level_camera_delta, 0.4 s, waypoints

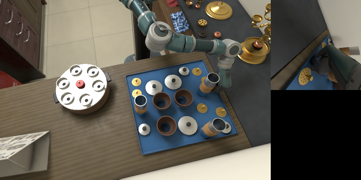R 366 789 375, -36 93 -4, 40 11 -91, 12, tips 15 27 125, 15 64 126, 6 44 74, -10 40 66, -22 39 60. Base. Camera 811, -5 90 43, 100 5 0

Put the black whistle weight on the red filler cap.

R500466500500500500488t501507498i501493498m500500495r500500495l501500496 B500500500
